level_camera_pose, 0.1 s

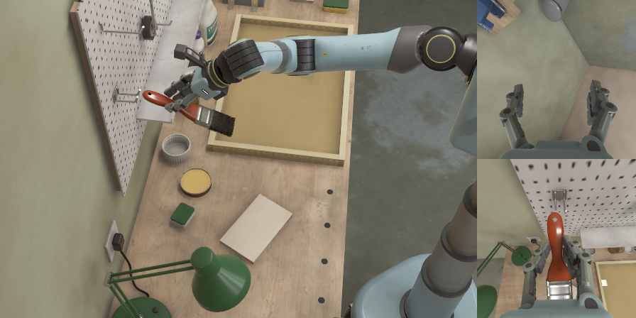R -153 1127 1006, -71 69 11, 15 0 99, 24. L 613 1449 383, -77 50 -40, 61 37 -70, 104. Camera 1684, 0 80 60, 100 0 0
R462782501429569511515500599024 L653862346423550460561537430104

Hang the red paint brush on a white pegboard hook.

R458782502429569512516500599000
